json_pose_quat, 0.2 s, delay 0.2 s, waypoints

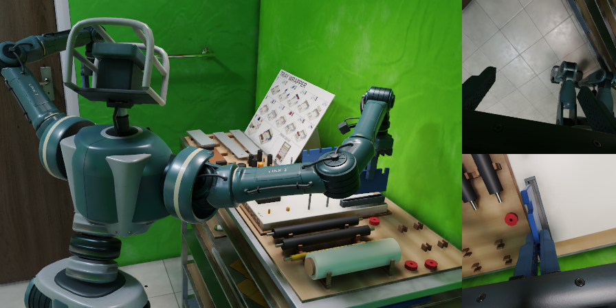R 415 -523 132, 0 0 -100, 69 72 0, 6. L 357 412 218, 0 0 -100, 0 -100 0, 110. Base. Camera -768 -771 640, 80 46 -37, 51 -86 3
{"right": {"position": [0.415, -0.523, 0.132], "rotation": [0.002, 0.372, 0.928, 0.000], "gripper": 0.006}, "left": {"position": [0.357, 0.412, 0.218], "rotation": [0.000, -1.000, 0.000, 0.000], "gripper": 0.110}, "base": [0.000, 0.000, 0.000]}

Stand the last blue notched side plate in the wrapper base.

{"right": {"position": [0.417, -0.518, 0.125], "rotation": [0.002, 0.352, 0.936, 0.000], "gripper": 0.000}}
